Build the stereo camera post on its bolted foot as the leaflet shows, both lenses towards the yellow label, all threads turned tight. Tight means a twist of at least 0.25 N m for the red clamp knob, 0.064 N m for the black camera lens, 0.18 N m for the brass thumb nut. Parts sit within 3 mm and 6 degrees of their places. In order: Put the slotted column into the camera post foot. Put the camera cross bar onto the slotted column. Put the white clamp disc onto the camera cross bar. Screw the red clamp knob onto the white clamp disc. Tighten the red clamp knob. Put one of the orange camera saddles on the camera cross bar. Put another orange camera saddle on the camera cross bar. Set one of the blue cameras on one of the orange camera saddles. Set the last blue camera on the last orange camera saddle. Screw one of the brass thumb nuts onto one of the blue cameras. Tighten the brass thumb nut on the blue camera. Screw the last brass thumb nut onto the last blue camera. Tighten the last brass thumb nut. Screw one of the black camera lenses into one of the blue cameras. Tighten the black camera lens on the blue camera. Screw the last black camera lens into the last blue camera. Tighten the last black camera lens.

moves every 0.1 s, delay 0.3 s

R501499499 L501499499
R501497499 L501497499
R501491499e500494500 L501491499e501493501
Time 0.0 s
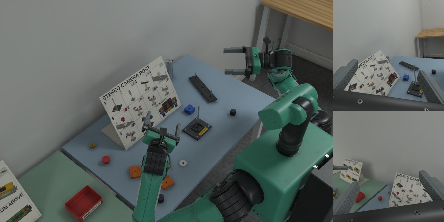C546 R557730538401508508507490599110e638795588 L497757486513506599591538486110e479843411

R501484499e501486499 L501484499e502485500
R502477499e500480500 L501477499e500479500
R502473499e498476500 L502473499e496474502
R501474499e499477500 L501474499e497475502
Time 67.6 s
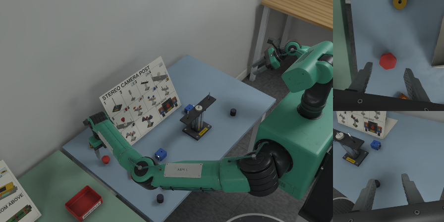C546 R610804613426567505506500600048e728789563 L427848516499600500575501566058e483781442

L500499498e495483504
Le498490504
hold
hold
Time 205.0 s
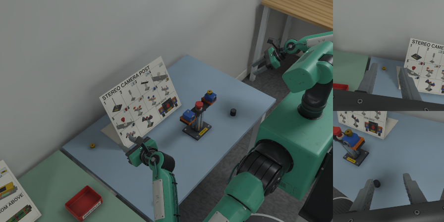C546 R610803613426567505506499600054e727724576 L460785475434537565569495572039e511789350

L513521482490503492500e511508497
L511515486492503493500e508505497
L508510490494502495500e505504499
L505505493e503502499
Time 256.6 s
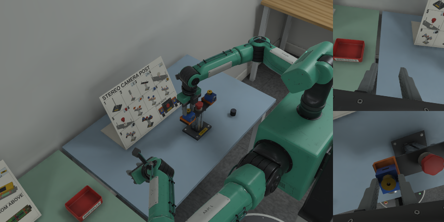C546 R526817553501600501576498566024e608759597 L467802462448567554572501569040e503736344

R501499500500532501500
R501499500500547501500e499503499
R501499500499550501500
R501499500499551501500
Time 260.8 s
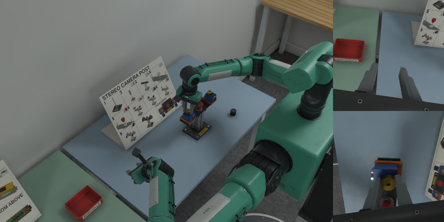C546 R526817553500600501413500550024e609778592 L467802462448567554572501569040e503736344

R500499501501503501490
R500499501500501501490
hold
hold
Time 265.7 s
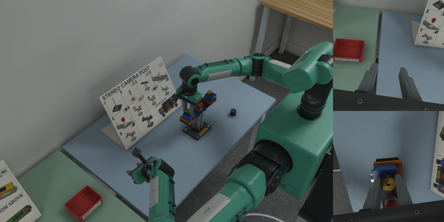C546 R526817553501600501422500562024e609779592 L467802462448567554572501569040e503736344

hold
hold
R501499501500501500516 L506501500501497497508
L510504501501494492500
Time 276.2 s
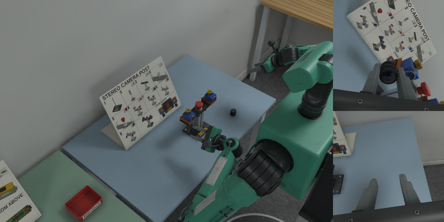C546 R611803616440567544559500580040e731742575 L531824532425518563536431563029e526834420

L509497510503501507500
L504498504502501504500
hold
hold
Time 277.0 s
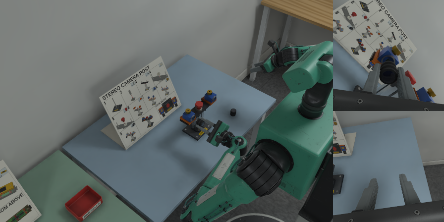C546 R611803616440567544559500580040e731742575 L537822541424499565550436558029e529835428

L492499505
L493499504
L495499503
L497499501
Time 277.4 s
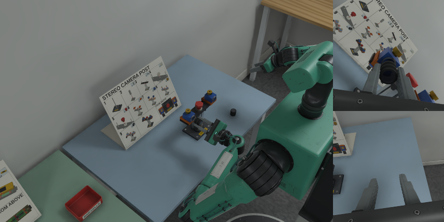C546 R611803616440567544559500580040e732742574 L534822544424500565550436558029e527833430

L498499500
hold
hold
L499500500483500514500
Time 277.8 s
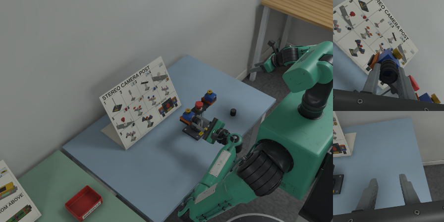C546 R611803616440567544559500580040e732742574 L532822545424500565550436558029e527833431

L499500500466500529500e483488512
L499500500461500533500
L499500499460500534500e480484514
L499500499460500534500
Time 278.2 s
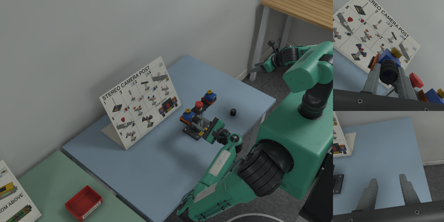C546 R611803616440567544559500580040e731742575 L532822545424500565561465571029e523831433

L499501499460500534500
L499501499460500534500e482481517
L500501499459500534500
L500501499460500534500
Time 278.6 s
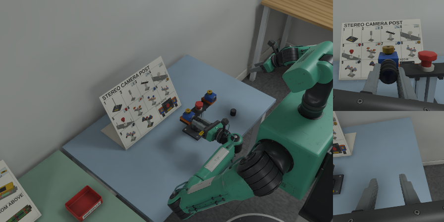C546 R611803616440567544559500580040e731742575 L532822545424500565559541570029e515824438

L500501499462500532500
L501501498477500519500
L502501497492500506500
L502501496498500501500
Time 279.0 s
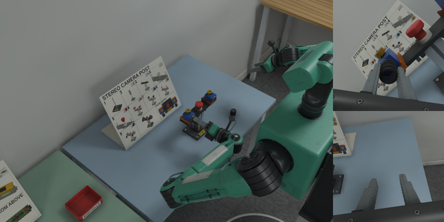C546 R611803616440567544559500580040e731742575 L532821545424499564523593527029e508816445

hold
hold
L502501497499500500511
hold
hold
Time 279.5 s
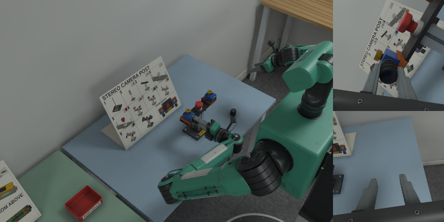C546 R611803616440567544559500580040e732742574 L532821545424500565517596521029e507815446

L502501497500500499500
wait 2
L502500497
hold
L500499499509500492500e502503499
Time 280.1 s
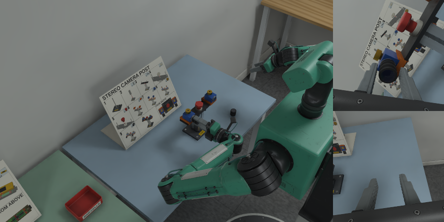C546 R611803616440567544559500580040e732742574 L533822545424500565517596521040e507815446

L500499499526500478500
L500499499537500469500
L500499499540499466500
L500499499541499466500e518517486
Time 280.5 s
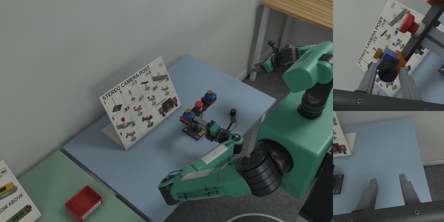C546 R611803616440567544559500580040e732742574 L533822545424500565532587537040e509817444

L500499499541500466500
L500499499541500465500
L500499498541500466500e518516488
L500498498541500466500
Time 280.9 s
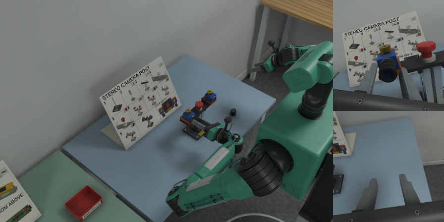C546 R611803616440567544559500580040e732742574 L533822545424500565563525574040e517826437

L500498499540500466500
L500499499540499466500e520512491
L500499499541499466500
L500499499541500466500
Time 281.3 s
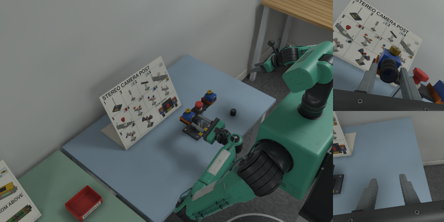C546 R611803616440567544559500580040e732742574 L533822545424500565555447565040e526833431

L500499498540500466500e519510492
L500498498541500465500
L500498499541500466500
L500499499540500466500e521508494
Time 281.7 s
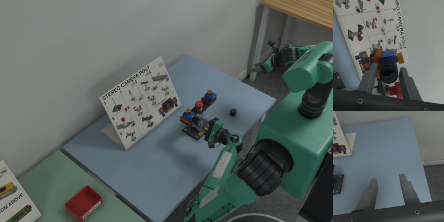C546 R611803616440567544559500580040e731742575 L533822545423500564513402515040e535837427

L500499499540500465500
L500499498541500466500e520506495
L500499498541500466500
L500499499540500466500e520505497
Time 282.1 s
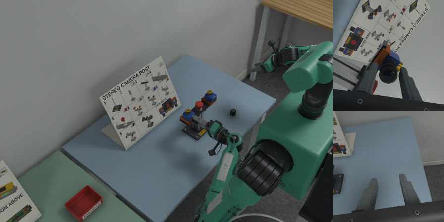C546 R611803616440567544559500580040e731742574 L533822545424500565462418456040e545841424

L500499499540500465500
L500499499540500466500e520504497
L500499499541500466500
L499499499540500466500e520503498
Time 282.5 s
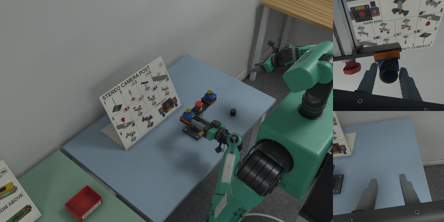C546 R611803616440567544559500580040e731742575 L532822545424500565436485425040e554844422

L500499498540500466500
L500499498541500466500e520502499
L500499499541500466500
L500499499533500472500e515501501
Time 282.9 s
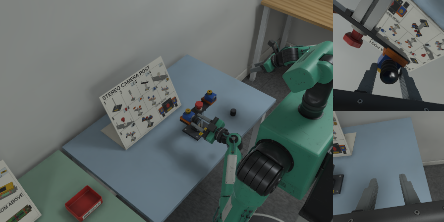C546 R611803616440567544559500580040e731742575 L532822545424500565449562440040e563845420

L500499498519500484500
L500498499509500493500
hold
hold
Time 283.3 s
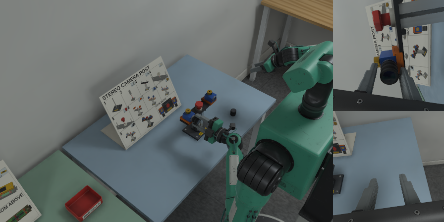C546 R611803616440567544559500580040e731742575 L532822545424500565482596479040e570846420

L500500498500500500477
hold
hold
hold
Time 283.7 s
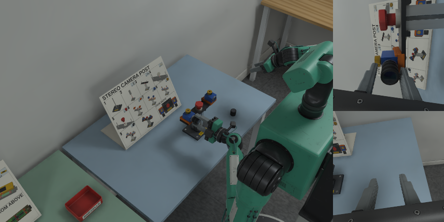C546 R611803616440567544559500580040e731742575 L532822545424500564484597481030e570846420

L500497498497500503500
L500497499483500515500
L500497499467500528500e482499503
L501497499461500534500
L501497499460500534500
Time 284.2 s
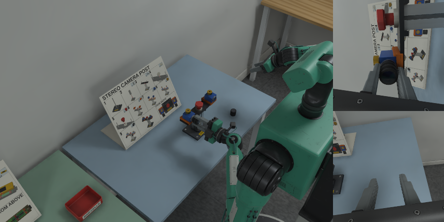C546 R611803616440567544559500580040e731742575 L532822545424500564480595475029e569846420

L501498498459500535500e478497504
L501498498459500535500
L501498498459500535500e478496505
L501498498459500535500
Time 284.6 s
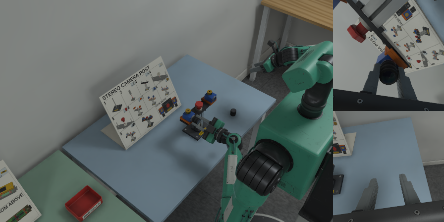C546 R611803616440567544559500580040e732742574 L532822545423500564442545432029e559845421

L501498498460500534500e478495506
L501498498460500534500
L501498498460500534500
L501498498459500535500e478493508
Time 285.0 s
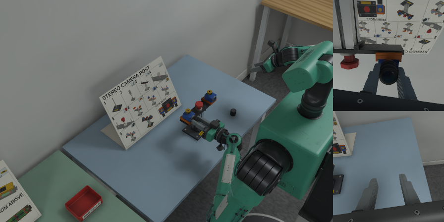C546 R611803616440567544559500580040e732742574 L532822545424500564440464429029e549843423

L501498498459500535500
L501499498460500535500e477491508
L501499498459500535500
L501499498459500534500
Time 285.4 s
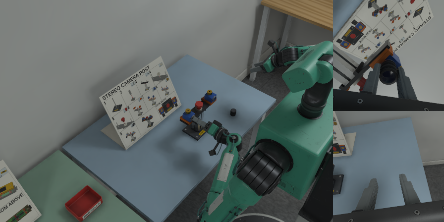C546 R611803616440567544559500580040e732742574 L532822545424500564476407471029e540840425

L501499498459500535500e477488510
L501499498459500535500
L501499498459501535500
L501499498459501535500e479487512
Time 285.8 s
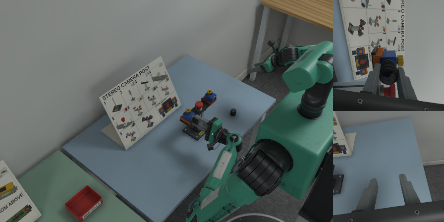C546 R611803616440567544559500580040e732742574 L532822545423500564527409532029e531835429

L501499498459500534500
L501499498459500534500
L501499498459501535500e480482514
L501500498459501535500
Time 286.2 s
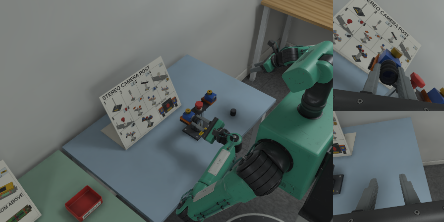C546 R611803616440567544559500580040e732742574 L532822545423500564561469573029e522830434

L501500498459500535500
L501500498459500534500e481480518
L501500498459500534500
L501500498462501532500
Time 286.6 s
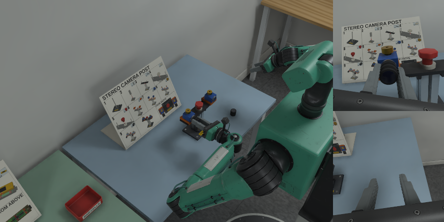C546 R611803616440567544559500580040e732742574 L532822545424500564556549567029e513822440

L501500498477501519500
L501500498492500506500
hold
hold
